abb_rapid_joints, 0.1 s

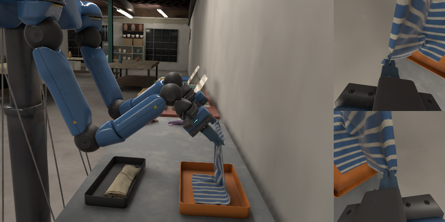R joints -1 16 111 -1 -80 -89, 655 -204 1035, 74 0 -68, 68 0 74, 3. L joints -28 25 102 -20 -83 -68, 654 1 1055, 74 0 -67, -67 0 -74, 2. Torso joints 699. Base. Camera 525 -1134 1342, -5 97 -22, 100 6 4
T_ROB_R: MoveAbsJ [-1.5,15.9,111.2,-0.8,-79.7,-89.1], vmax, fine, tool0;
T_ROB_R: g_MoveTo 2.8;
T_ROB_L: MoveAbsJ [-27.7,24.5,101.6,-20.4,-82.5,-67.8], vmax, fine, tool0;
T_ROB_L: g_MoveTo 1.6;
Set_torso [698.5];
Set_base [0.0,0.0,0.0];

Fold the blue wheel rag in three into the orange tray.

T_ROB_R: MoveAbsJ [-1.4,14.2,112.0,-0.8,-79.8,-89.1], vmax, fine, tool0;
T_ROB_R: g_MoveTo 5.7;
T_ROB_L: MoveAbsJ [-28.1,22.9,102.4,-20.2,-82.9,-67.3], vmax, fine, tool0;
T_ROB_L: g_MoveTo 0.0;
Set_base [0.0,0.1,0.0];
